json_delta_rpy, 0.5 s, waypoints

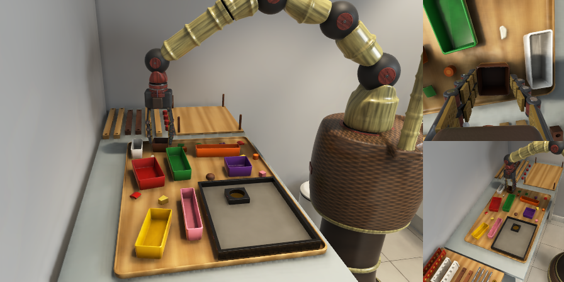R 765 96 912, 0 -1 -100, 98 19 -1, 57. Base. Camera 422 1164 1379, 13 -91 -39, -99 -15 3

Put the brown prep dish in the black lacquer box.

{"arm": {"position": {"x": -1.0, "y": 0.9, "z": 34.0}, "grip": 0.39}, "base": {"forward": -0.1, "left": 0.0, "turn_left": 0.0}}
